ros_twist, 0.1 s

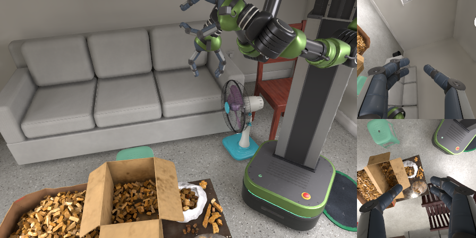R 537 -302 637, 0 0 -100, -56 83 0, 57, tips 0 -38 145, 12 36 147, -12 36 147. L 688 -283 873, 33 -94 -12, -33 -24 91, 29, tips 0 24 145, 12 -22 146, -12 -22 146. Camera 1285 126 1078, -63 -48 -60, -58 81 -5

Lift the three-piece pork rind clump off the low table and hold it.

right_twist: {linear: {x: 0.002, y: 0.001, z: -0.089}, angular: {x: 0.00, y: 0.00, z: 0.00}}
right_gripper: {position: 0.058}
right_thumb: {thumb_x: 0.000, thumb_y: 0.000, thumb_z: 0.000}
right_index: {index_x: 0.000, index_y: 0.000, index_z: 0.000}
right_middle: {middle_x: 0.000, middle_y: 0.000, middle_z: 0.000}
left_twist: {linear: {x: -0.002, y: 0.002, z: -0.091}, angular: {x: 0.00, y: 0.00, z: 0.00}}
left_gripper: {position: 0.029}
left_thumb: {thumb_x: 0.000, thumb_y: 0.000, thumb_z: 0.000}
left_index: {index_x: 0.000, index_y: 0.000, index_z: 0.000}
left_middle: {middle_x: 0.000, middle_y: 0.000, middle_z: 0.000}
